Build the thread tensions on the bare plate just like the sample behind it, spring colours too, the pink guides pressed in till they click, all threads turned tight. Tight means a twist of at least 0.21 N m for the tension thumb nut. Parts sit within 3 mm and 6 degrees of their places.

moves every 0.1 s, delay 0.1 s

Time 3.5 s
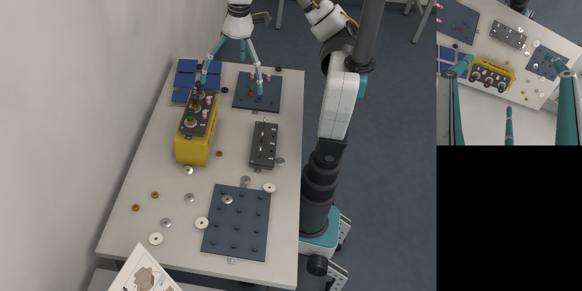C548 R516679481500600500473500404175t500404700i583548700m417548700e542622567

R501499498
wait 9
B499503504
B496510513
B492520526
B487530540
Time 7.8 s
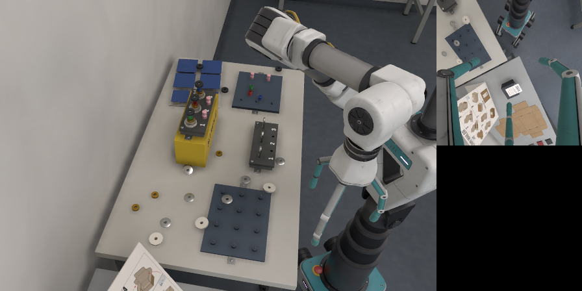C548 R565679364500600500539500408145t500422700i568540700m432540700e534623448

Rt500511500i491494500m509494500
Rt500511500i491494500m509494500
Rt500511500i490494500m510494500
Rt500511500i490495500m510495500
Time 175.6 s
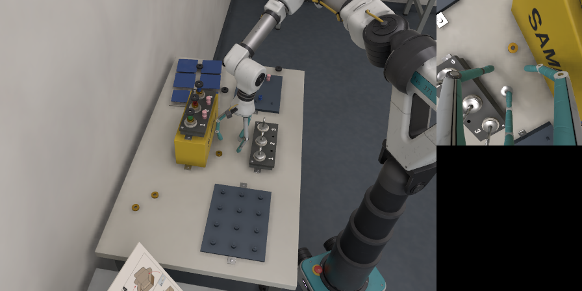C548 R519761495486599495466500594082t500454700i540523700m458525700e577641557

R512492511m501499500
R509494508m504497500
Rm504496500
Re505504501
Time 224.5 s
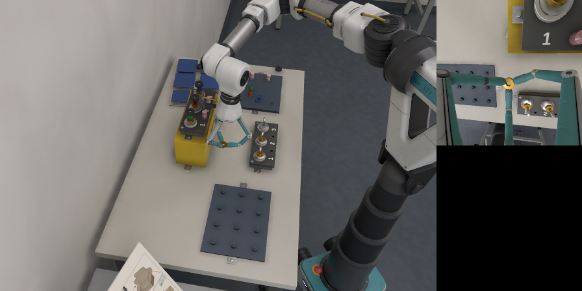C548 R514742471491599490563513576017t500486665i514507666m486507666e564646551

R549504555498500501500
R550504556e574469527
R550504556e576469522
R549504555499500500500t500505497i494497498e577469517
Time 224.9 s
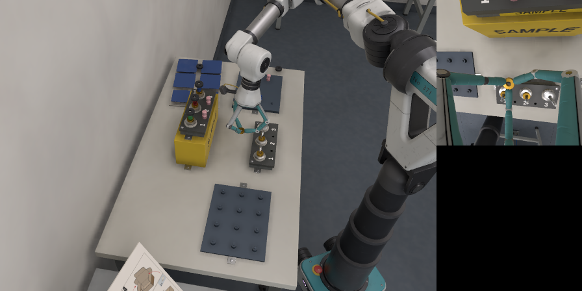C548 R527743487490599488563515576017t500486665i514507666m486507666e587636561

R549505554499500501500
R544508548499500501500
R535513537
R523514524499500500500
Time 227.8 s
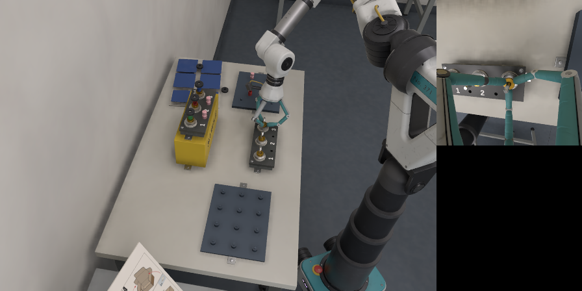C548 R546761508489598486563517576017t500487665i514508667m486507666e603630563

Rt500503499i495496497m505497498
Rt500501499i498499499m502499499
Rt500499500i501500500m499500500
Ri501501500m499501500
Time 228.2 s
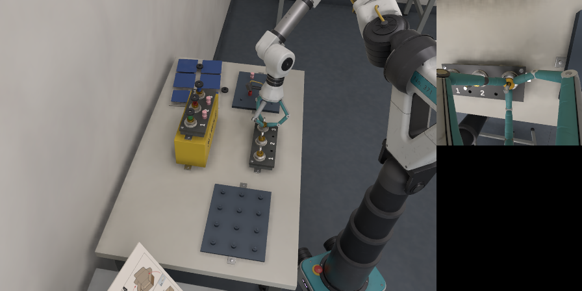C548 R546761508489598486563517576018t500486665i514508667m486507667e603630563

Rt500498500i502501500m498501500
Rt500497500i502501500m498501500
hold
hold
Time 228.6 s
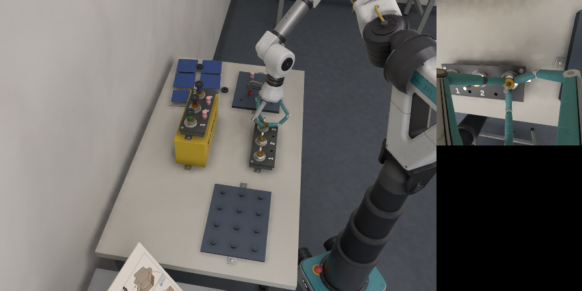C548 R546761508489598486563517576024t500483665i517509667m483508667e602630563

R501497499t500499501i500501500m500501500
R500484499t500498502i500501500
R500469501t500498502
R499459509501501500500m499501501
R499460521502501499500t500499501
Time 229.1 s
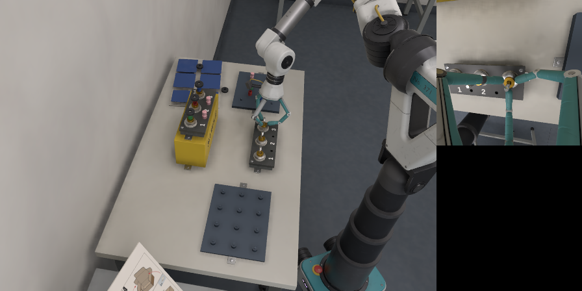C548 R546756508489598486563517576025t500481667i516510667m483509667e607627563

R496473539503501498500e530487499
R493487555503501497500i501500501e523492499
R491497566504502496500e513498499
R490502571504503496500e508500500
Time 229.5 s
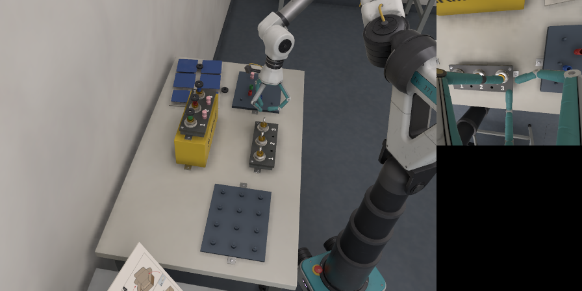C548 R544748524492599490565513575027t500481667i517510668m483510668e615623562

R490504571504503496500e501502500
R490505572505503496500e497504501
R491507572505502496500e494509502
R491509571505502497500
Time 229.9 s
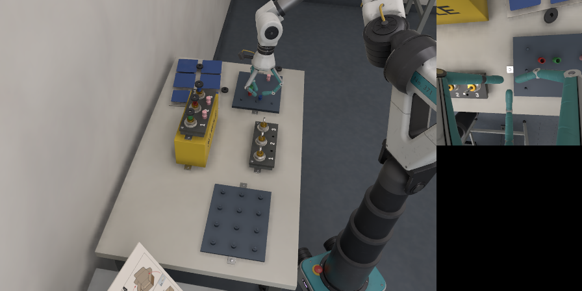C548 R542749544496600494567507574027t500481667i517510668m483510668e616624562

R491513566505502497500
R492517559505502497500
R494523543
R497527526
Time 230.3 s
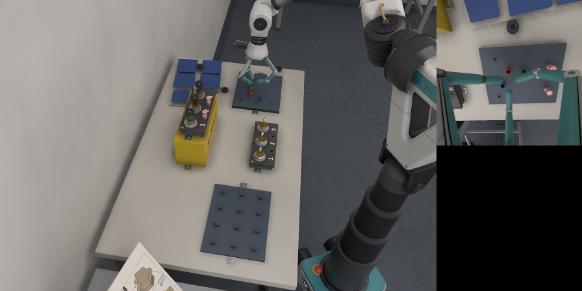C548 R539754566500600498569502572027t500481667i517510668m483510668e611627563

R499522511
hold
hold
hold
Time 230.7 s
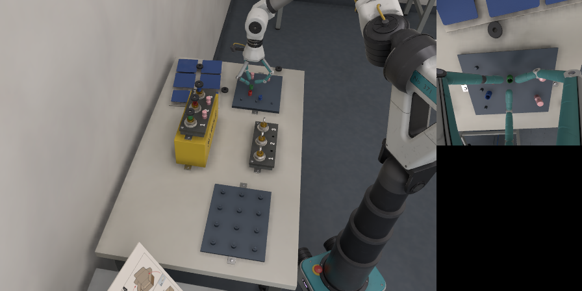C548 R539761571500600499569500572027t500481667i517510668m483510668e607629563

hold
hold
R502505499i499499500m501500500
R503511498
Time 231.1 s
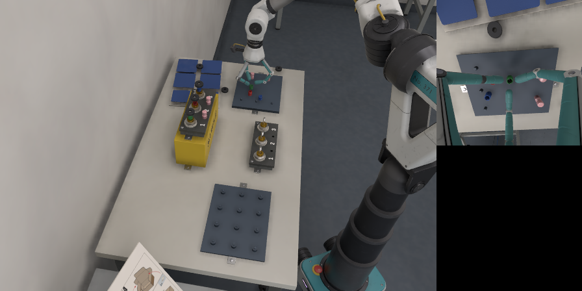C548 R539761571500600500569500572027t500481667i517510668m483510668e607629563

R503516498
R502518499
R501515499
R501512498
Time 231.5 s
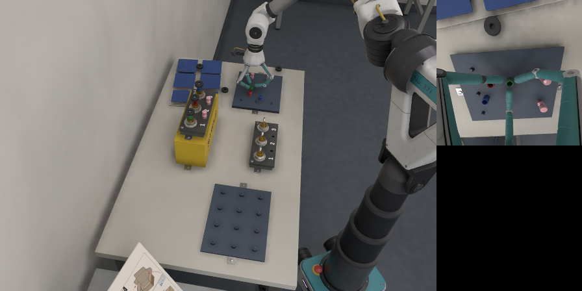C548 R539767571500600500569500572026t500481667i516509668m483510668e604631563

R501507498e493509500
Re496507500
hold
hold
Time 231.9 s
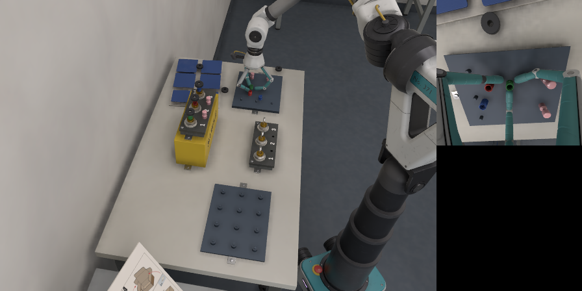C548 R539769570500600500569500572026t500481667i516509668m483510668e603632563

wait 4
R501498499
hold
hold
Rt500505500i495498500m504497500
hold
Rt500505500i495497500m504497500
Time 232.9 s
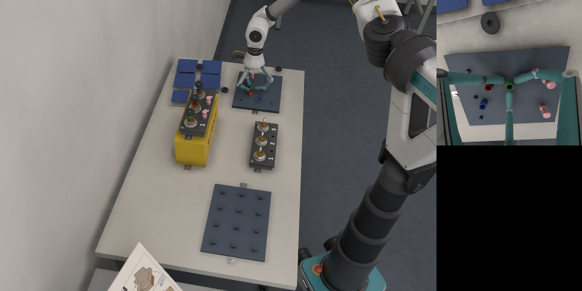C548 R539769571500600500569500572017t500485667i512507668m487507668e604632563

Rt500505500i496497500m505498500
Rt500505500i496497500m505498500
Rt500501499i498499499m501499499
Rt500502497i496498496m504497496
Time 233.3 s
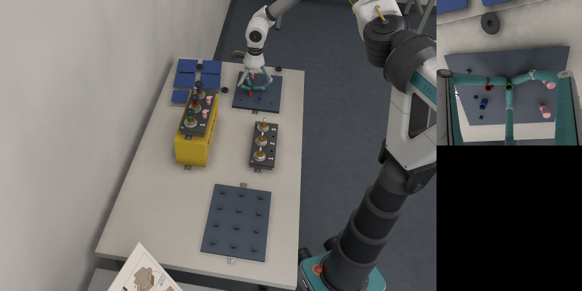C548 R539769571500600500569500572013t500488668i511506669m489507669e604632563

Rt500503497i495497496m505497496
R501495498
R501488497i496498498m504498498
R501480491m504497498
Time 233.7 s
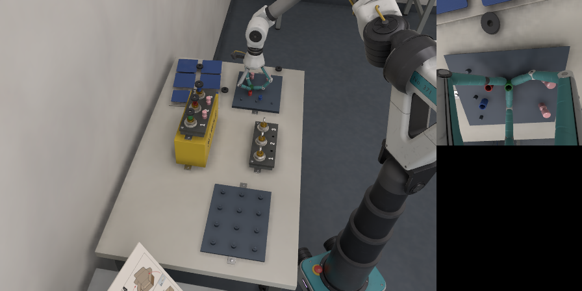C548 R539767570500600500569500572012t500487667i510506667m489507667e604632563

R501473480
R501471464e511491500
R501473448500499500500
R501477438
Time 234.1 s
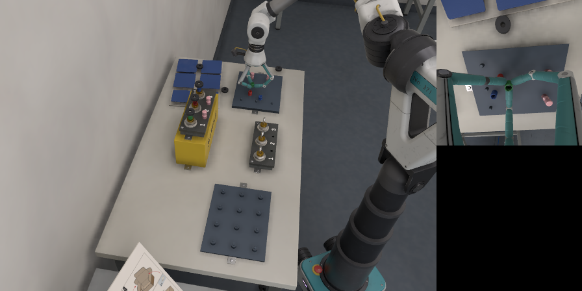C548 R540760562500600500569500572012t500487667i510506667m489506667e608628563

R502480433500498499500
R502482431
R502482430e491502500
R502483430500499500500
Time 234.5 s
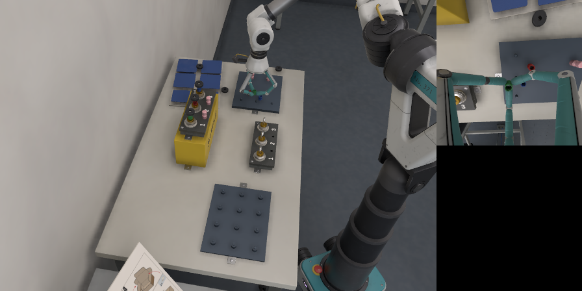C548 R540753538500600500568500573012t500487667i510506667m489506667e607626563

R501484430500498500500
R501485430
R501487430
R502488429499499499500
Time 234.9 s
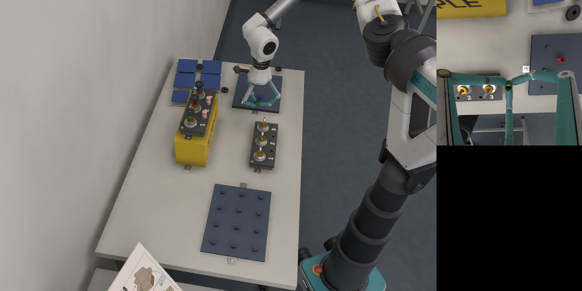C548 R540749519500600500567500575012t500487667i510506667m489506667e600628563

R502490429499498499500
R502491429
R502493429
R502494429500499500500
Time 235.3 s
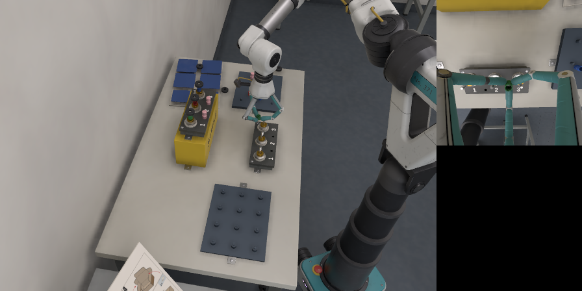C548 R540747494501600500565500576012t500487667i510506667m489506667e587635560

R502495430
R502499438500498500500
R502506452
R502510469
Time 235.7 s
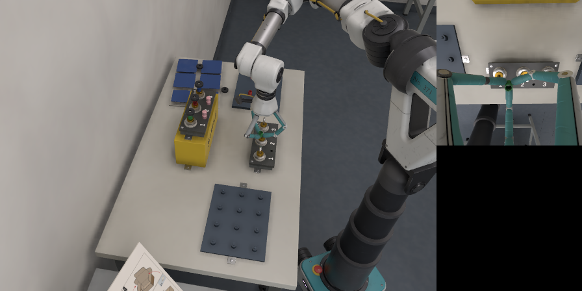C548 R540747477501600500564500577012t500487667i510506667m489506667e570644554

R502508484
R502504493500500501500
hold
hold
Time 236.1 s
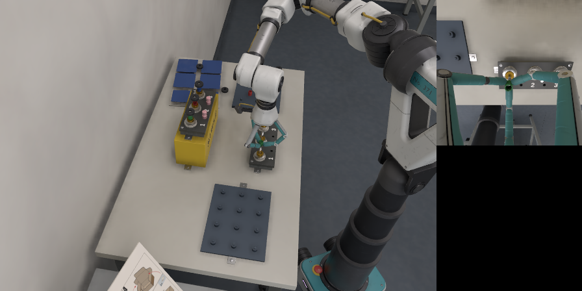C548 R540749473500600500564500577012t500487667i510506667m489506667e566647552

hold
R501502501
R502506502
R502509502
R501511501
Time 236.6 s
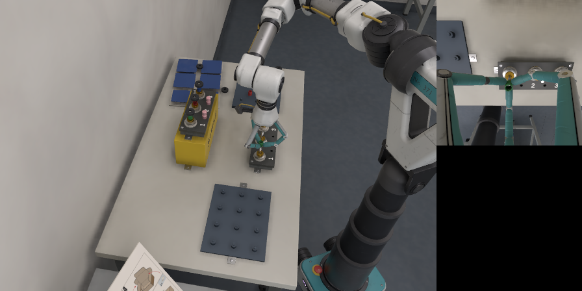C548 R540751473500600500564500577012t500487667i510506667m489506667e566647552

R501515500
R501518499
R502519498
R502517499
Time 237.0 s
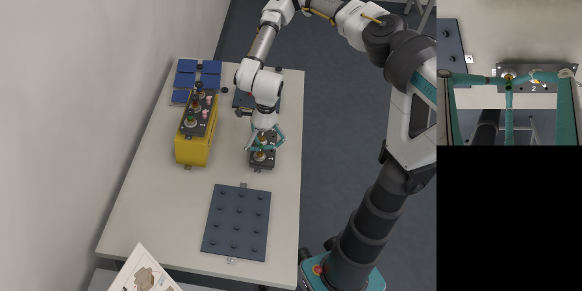C548 R540755473500600500564500577012t500487667i510506667m489506667e565649551

R502511499
hold
R501501499
Ri496498499m504496498
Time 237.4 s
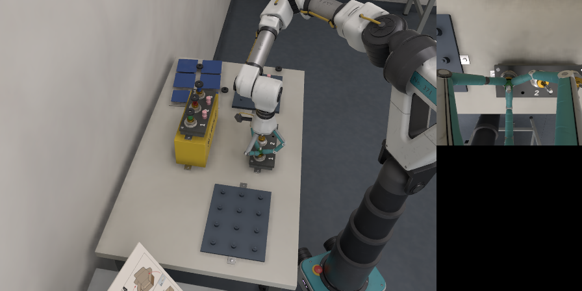C548 R540759473500600500564500577012t500487667i510506667m489506667e564650550

hold
hold
hold
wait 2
R501500500
